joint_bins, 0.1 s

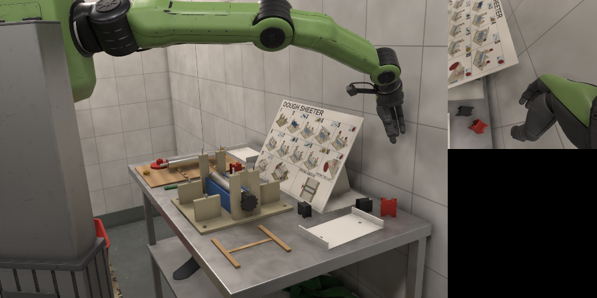R joints -54 92 35 38 91, 285 -807 234, -4 -24 -97, 99 -17 0, 45, tips 15 17 124, 21 77 125, 4 77 125, -13 78 122. Torso joints 871. Base. Camera -816 -555 533, 94 17 -28, 16 -98 -6

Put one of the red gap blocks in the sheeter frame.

128 128 128 128 128 119 128 128 128 128 128 128 128 128 128 128 128 128 120 128 128 128
